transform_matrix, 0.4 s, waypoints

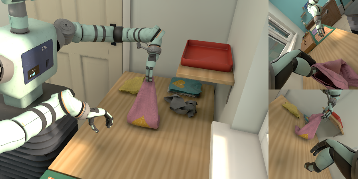R 413 -84 143, 18 7 -98, 63 75 17, 33, tips 12 17 104, 18 63 105, 3 63 105. L 524 196 233, 1 -4 -100, -17 98 -4, 0, tips 14 -36 103, 18 -48 105, 4 -46 104. Base. Camera 719 -689 723, -24 82 -52, 95 30 2
right matrix: -0.753 0.632 0.182 0.413 0.652 0.755 0.073 -0.084 -0.091 0.173 -0.981 0.143; gripper: 0.033; thumb: 0.012 0.017 0.104; index: 0.018 0.063 0.105; middle: 0.003 0.063 0.105
left matrix: -0.985 -0.170 0.008 0.524 -0.171 0.985 -0.036 0.196 -0.002 -0.037 -0.999 0.233; gripper: 0.000; thumb: 0.014 -0.036 0.103; index: 0.018 -0.048 0.105; middle: 0.004 -0.046 0.104
base: 0.000 0.000 0.000

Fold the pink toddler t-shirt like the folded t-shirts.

right matrix: -0.759 0.627 0.178 0.411 0.646 0.759 0.082 -0.092 -0.083 0.177 -0.981 0.144; thumb: 0.012 0.016 0.104
left matrix: -0.989 -0.144 0.023 0.523 -0.144 0.989 -0.032 0.170 -0.018 -0.035 -0.999 0.231; thumb: 0.015 -0.049 0.097; index: 0.017 -0.035 0.100; middle: 0.003 -0.043 0.103
